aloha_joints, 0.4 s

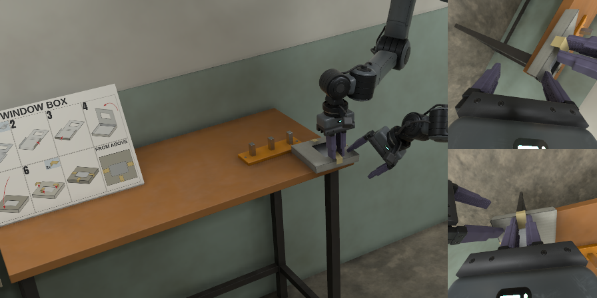R joints 8 4 -31 93 46 -101 82, 431 -133 844, 0 0 -100, 99 -13 0, 18. L joints 28 23 -88 90 -2 -25 -51, 352 -112 798, 35 -67 -66, 31 -58 75, 87. Torso joints 523. Base. Camera 1454 1162 1709, -41 -79 -45, -86 50 -9
[0.485, 0.396, -1.537, 1.571, -0.029, -0.444, -0.898, 0.92, 0.131, 0.077, -0.537, 1.625, 0.806, -1.757, 1.434, 0.20, 0.523, 0.000, 0.000, 0.000]

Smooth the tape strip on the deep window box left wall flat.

[0.486, 0.393, -1.538, 1.565, -0.044, -0.454, -0.892, 0.91, 0.120, 0.066, -0.518, 1.609, 0.803, -1.731, 1.418, 0.17, 0.523, 0.000, 0.000, 0.000]
